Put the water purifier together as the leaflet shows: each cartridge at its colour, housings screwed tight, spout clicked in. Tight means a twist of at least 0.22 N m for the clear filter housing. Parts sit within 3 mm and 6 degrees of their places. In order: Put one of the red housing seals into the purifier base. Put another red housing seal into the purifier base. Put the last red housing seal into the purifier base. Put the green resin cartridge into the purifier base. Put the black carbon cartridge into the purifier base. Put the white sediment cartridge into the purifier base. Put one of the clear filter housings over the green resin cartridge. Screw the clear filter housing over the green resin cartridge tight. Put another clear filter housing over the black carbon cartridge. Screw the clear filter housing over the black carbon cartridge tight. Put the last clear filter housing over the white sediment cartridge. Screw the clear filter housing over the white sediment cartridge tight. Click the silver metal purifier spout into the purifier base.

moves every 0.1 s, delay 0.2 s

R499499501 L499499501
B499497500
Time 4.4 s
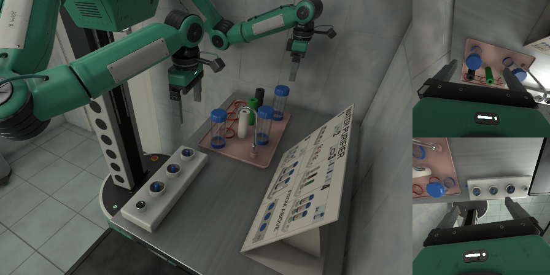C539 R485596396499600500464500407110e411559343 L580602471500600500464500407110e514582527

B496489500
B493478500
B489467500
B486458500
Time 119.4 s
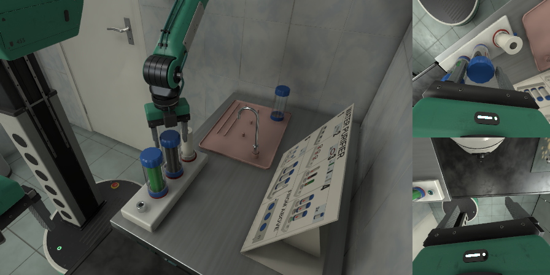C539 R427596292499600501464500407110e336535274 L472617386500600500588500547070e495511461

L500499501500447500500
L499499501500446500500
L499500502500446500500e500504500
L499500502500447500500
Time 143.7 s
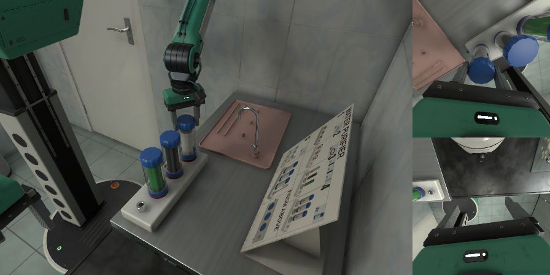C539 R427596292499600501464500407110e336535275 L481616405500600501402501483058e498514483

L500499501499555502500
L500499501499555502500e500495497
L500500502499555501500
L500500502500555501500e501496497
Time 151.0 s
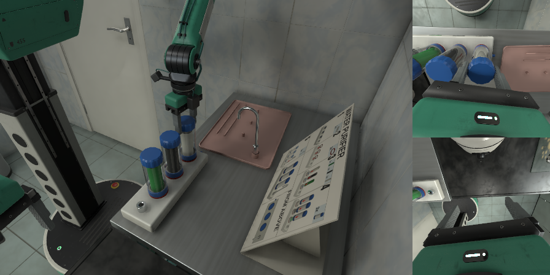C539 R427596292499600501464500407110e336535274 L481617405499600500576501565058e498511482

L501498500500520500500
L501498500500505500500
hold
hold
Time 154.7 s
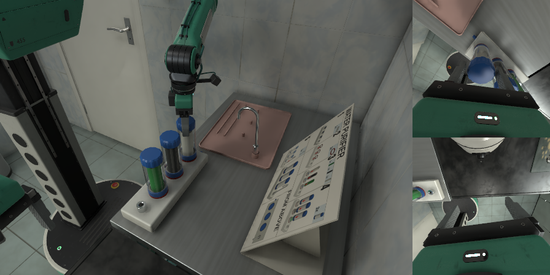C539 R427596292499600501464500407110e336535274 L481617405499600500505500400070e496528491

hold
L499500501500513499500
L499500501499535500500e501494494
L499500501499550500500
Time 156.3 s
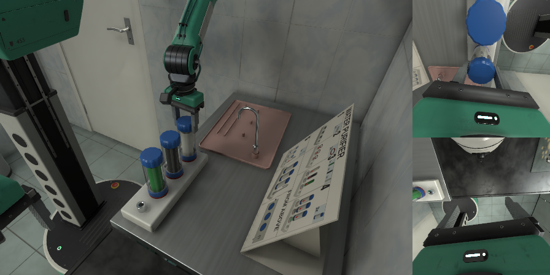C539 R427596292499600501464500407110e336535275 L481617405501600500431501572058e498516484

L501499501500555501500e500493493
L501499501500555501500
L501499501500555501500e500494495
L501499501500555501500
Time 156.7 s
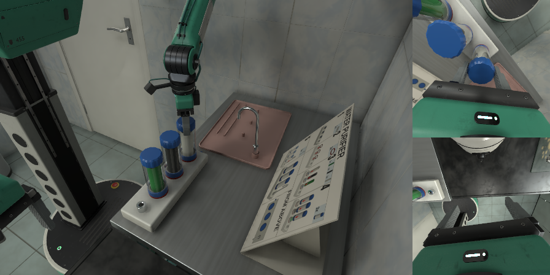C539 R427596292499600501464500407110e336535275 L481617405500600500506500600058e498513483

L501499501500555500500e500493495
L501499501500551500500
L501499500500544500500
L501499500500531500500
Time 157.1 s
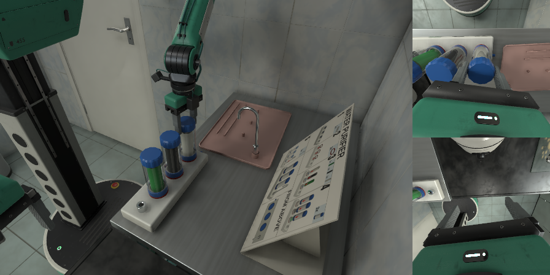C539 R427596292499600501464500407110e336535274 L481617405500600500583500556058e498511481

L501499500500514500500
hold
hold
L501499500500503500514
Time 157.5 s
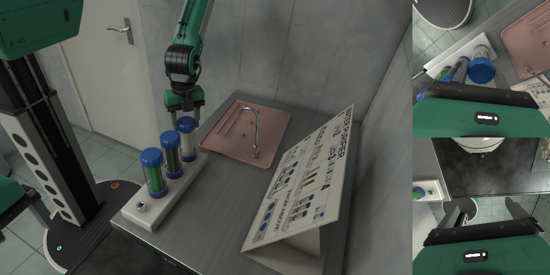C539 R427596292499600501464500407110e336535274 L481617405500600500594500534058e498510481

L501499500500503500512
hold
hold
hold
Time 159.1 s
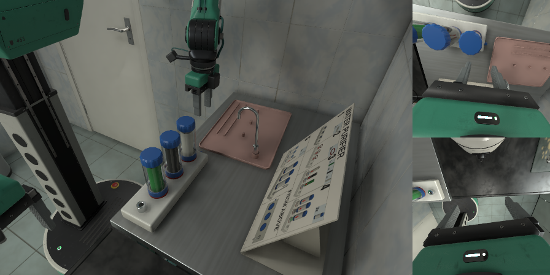C539 R427596292499600501464500407110e336535275 L497602408498600500535500594048e497502489

L519499506500456500500e500502502
L518499505500456501500e500502503
L518499505500457501500e500501502
L518499505500457500500e500501501
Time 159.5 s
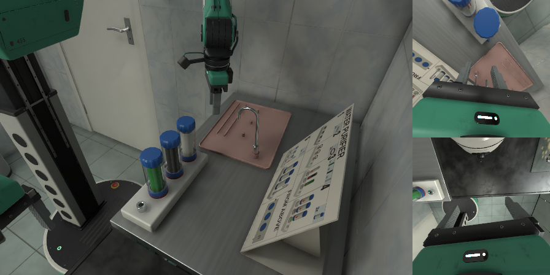C539 R427596292499600501464500407110e336535274 L505602409497600499470500595048e497501491

L519499504499456500500e500501502
L519499504499456501500e500501501
L519499505499457501500
L520499505499457500500
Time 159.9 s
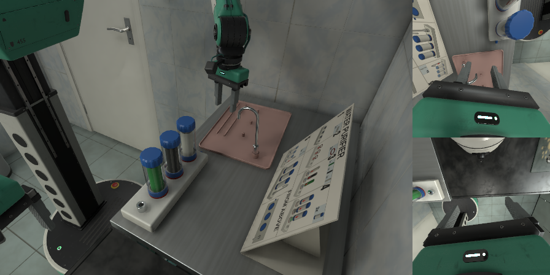C539 R427596292499600501464500407110e336535274 L514602411497600496418500557048e497501493

L521499505499456500500e500498498
L522499506499456500500
L524498506500457500500
L526499506499458500500e501512501
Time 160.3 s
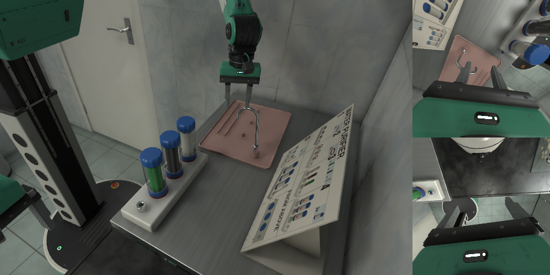C539 R427596292499600501464500407110e336535274 L524602413501600494401500486048e497500493

L528499507499462499500e501513501
L526500508500469499500e501509496
L516498505500482499500e501504494
Le500502498
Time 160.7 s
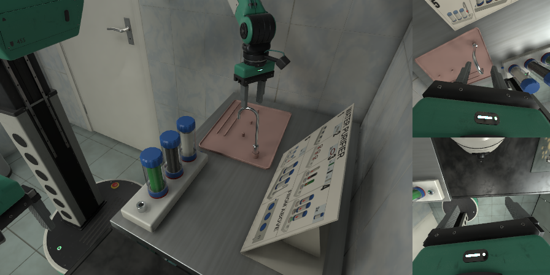C539 R427596292499600501464500407110e336535274 L535602415504600495419500441048e497504494

L499499501
hold
L500501502499498500500
L501510502499489500500
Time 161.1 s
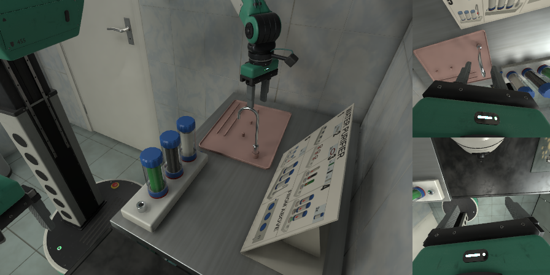C539 R427596292499600501464500407110e336535274 L536602415505600495422501437048e497504493

L502520502500478500500
L502525501500472500500e501512485
Re503501500 L502527501500472500500e501518488
L501530501500482499500e500528492
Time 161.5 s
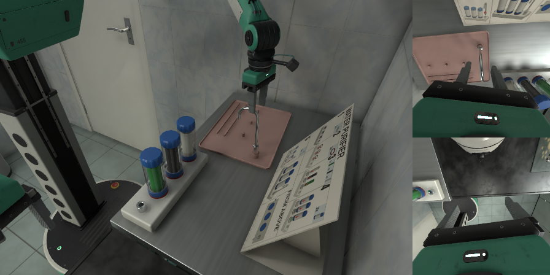C539 R427596292499600500464500407110e336535274 L537609416506600496443500418048e498508491

L501533501
L501528501
L501520501500500500460
L500509501499500500460
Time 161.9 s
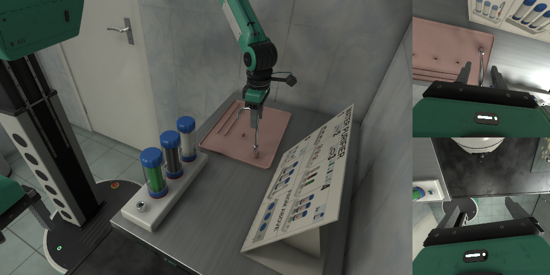C539 R427596292499600500464500407110e336535274 L538623415507600497457500410048e498518487

L499502501499500500460
hold
hold
hold
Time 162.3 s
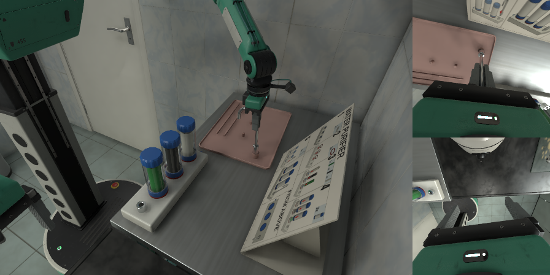C539 R427596292499600501464500407110e336535274 L538625415507600497457500410009e497520487

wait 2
L498487502
L497477499
L492476485e501488490
L485483469e500491475
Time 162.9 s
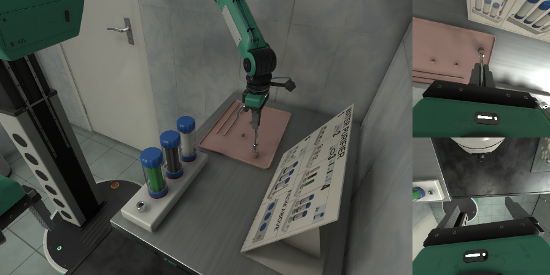C539 R427596292499600501464500407110e336535274 L538621415506600497457500410009e498517488

L481488457e498496466
L479492452501501501500e496503460
L479493452e494504459
L478493453e493506458
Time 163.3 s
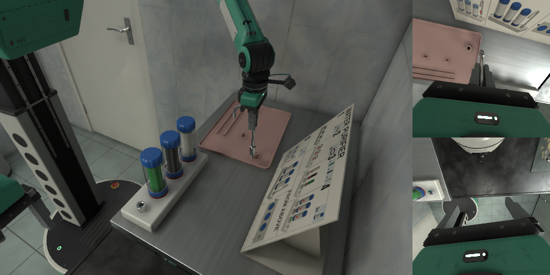C539 R427596292499600501464500407110e336535274 L530615395505600498456500410009e497515475

L477492455500501500500e491505460
L474493456500501501500e489506461
L470492458e488502464
L465493461500501501500e488503466
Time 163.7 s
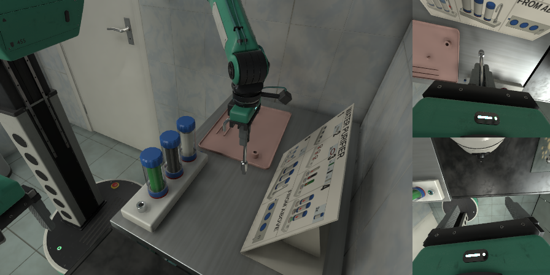C539 R427596292499600500464500407110e336535274 L521613377504600498456500410009e494516459

L461492466500501501500e488499469
L457492471500501501500
L454491477500501501500
L450493482500501502500
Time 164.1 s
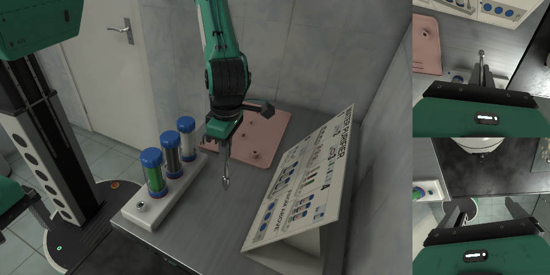C539 R427596292499600501464500407110e336534274 L505610361503600499454500411009e489515446

L449492487e492492483
L448493492500501501500e492490483
L447493495
L446493496501501502500
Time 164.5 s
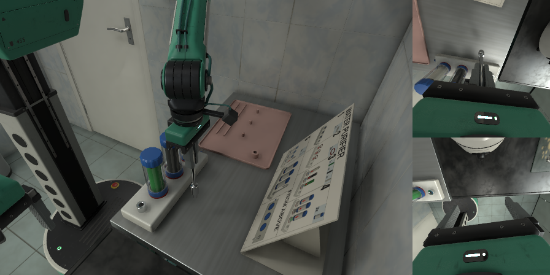C539 R427596292499600501464500407110e336535274 L483607354502600499453500412009e486511439

L447493497
L448495497e489494483
L457502498e489499483
L469508499e490504485
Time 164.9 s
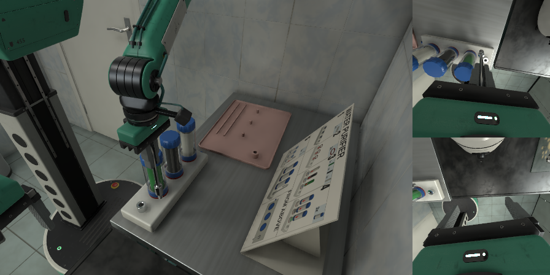C539 R427596292499600501464500407110e336535274 L460605352500600499453500412009e482508433

L483507500e494506491
hold
hold
hold
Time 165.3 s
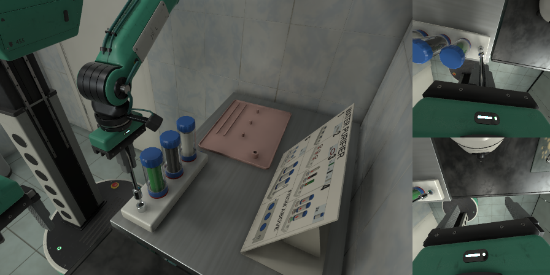C539 R427596292499600501464500407110e336535274 L452607351500600500453500412009e480509429

L499501503500499500500
L499504504
L500507504
L500508503
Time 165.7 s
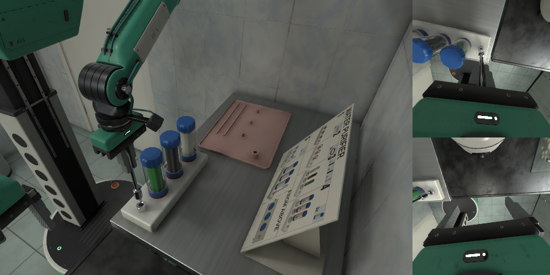C539 R427596292499600501464500407110e336535274 L452608352500600500453500412009e480509430

L500508502
L499507501
L499504501
hold
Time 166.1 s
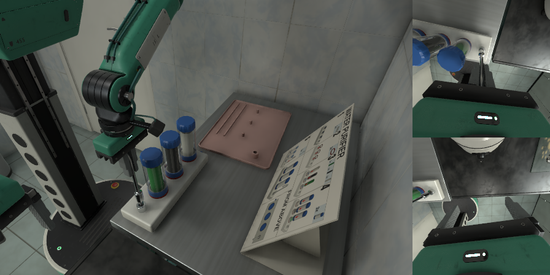C539 R427596292499600501464500407110e336535274 L452612352500600499453499412009e480512429

hold
L500499502
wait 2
L500503502
L500506502
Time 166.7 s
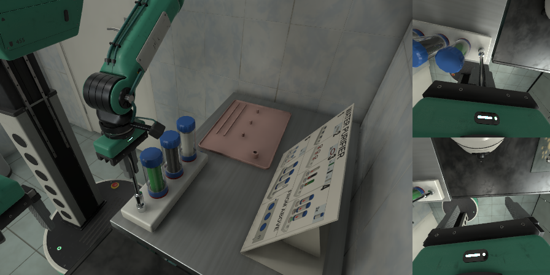C539 R427596292499600501464500407110e336535274 L452613352500600499453499412009e480512429

L499506502501500499500
L499504502e498510498
L500504502e500515501
L500504503e501514503
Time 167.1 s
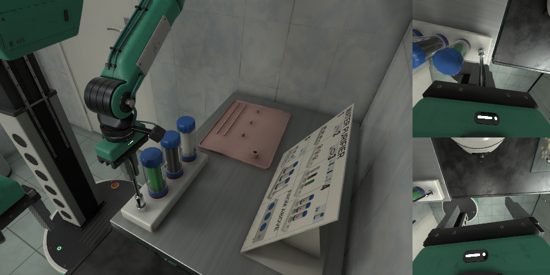C539 R427596292499600501464500407110e336535274 L452615352500600500453500412009e480515429

L500504503
L500504502
hold
hold
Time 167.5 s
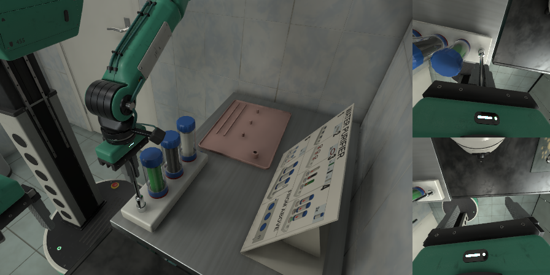C539 R427596292499600501464500407110e336535274 L452617352500600500453500412009e480518430

hold
L500502503
L500501503
L500499503
L500498503
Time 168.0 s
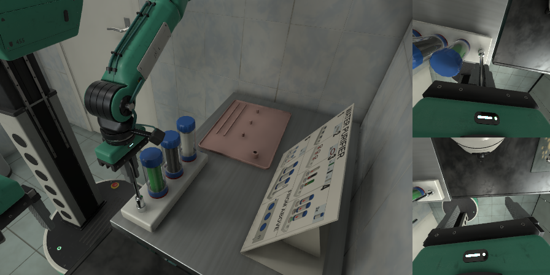C539 R427596292499600501464500407110e336535274 L452617352500600500453500412009e480518430

hold
hold
L500498503500499500521
hold
hold
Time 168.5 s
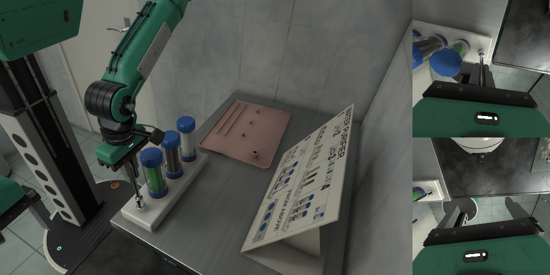C539 R427596292499600501464500407110e336535274 L452617352500600500453500412009e480518430

hold
hold
hold
hold
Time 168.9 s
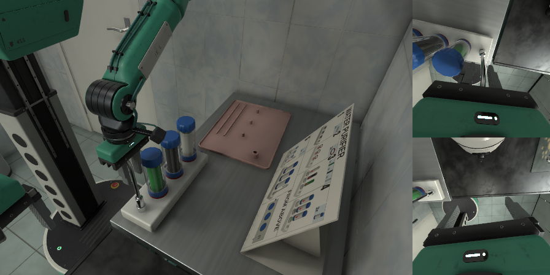C539 R427596292499600500464500407110e336535274 L452616352500600500454500411030e480518430

L499487501
L499473501
L500462502
Re502501500 L499457502500500500530e503474504
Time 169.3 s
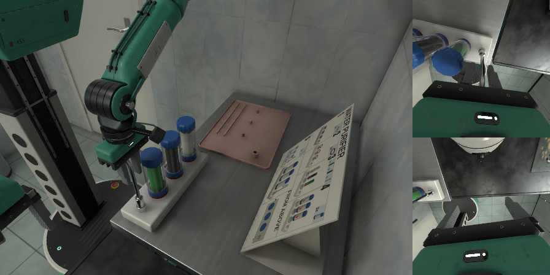C539 R427596292499600501464500407110e336535274 L452613352500600500454500411030e481515431

L495455503e502470504
L489458506
L477472513
L467486519
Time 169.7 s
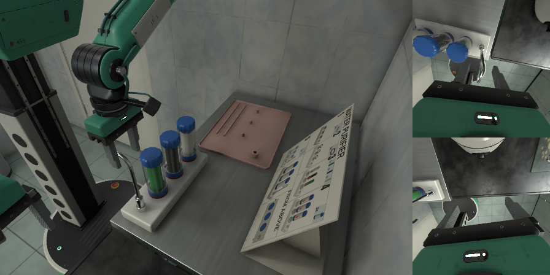C539 R427596292499600501464500407110e336535274 L451595353500600500454500411060e483503434

L468494519
L476497514e497496496
L487499508e497497496
hold
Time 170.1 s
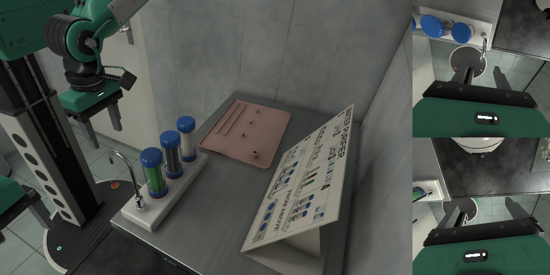C539 R427596292499600501464500407110e336535274 L438589359500600500454500411060e482499434

hold
hold
hold
hold
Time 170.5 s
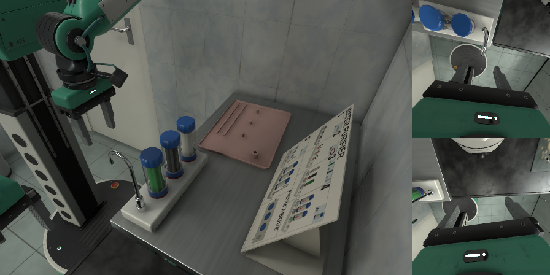C539 R427596292499600501464500407110e336535274 L437589360500600500454500411060e482498434

hold
hold
hold
hold
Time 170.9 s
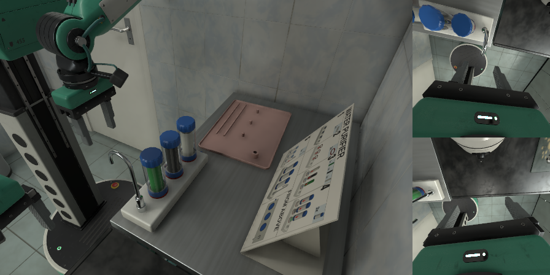C539 R427596292499600501464500407110e336535274 L437589360500600500454500411060e482498434

hold
hold
hold
hold
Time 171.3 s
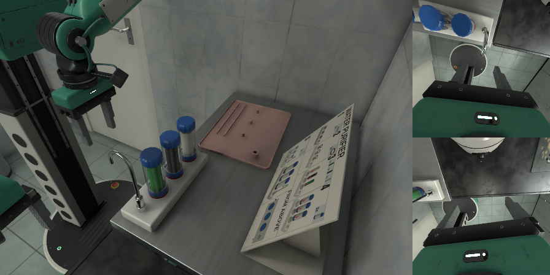C539 R427596292499600501464500407110e336535274 L437589360500600500454500411060e482498434

done
